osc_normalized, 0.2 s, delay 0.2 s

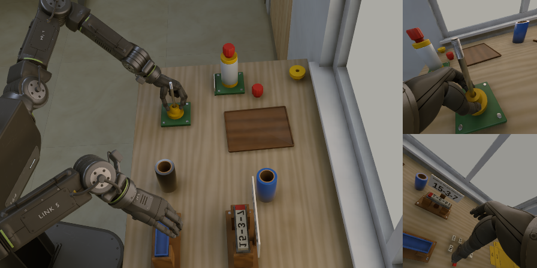R 557 -114 305, 0 0 -100, 100 0 0, 81, tips 13 -10 103, 18 89 104, 3 90 105, -11 90 102, -24 88 86. L 423 433 44, 19 -43 -88, -93 -38 -1, 31, tips 13 -16 105, 20 -58 106, 5 -60 106, -8 -36 47, -18 -35 42. Base. Camera 827 -567 1239, -19 59 -78, 97 22 -7

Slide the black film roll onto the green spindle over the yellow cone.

[0.000, 0.000, 0.000, 0.000, 0.000, 0.000, -1.00, 0.000, 0.000, 0.000, 0.000, 0.000, 0.000, 0.000, 0.000, 0.000, 0.000, 0.000, 0.000, 0.000, 0.000, 0.000, -0.002, -0.001, 0.249, 0.000, 0.000, 0.000, -0.18, 0.000, 0.048, 0.000, 0.000, -0.064, -0.001, 0.000, -0.057, 0.000, 0.001, -0.001, 0.014, -0.002, 0.006, 0.020, 0.000, 0.000, 0.000]
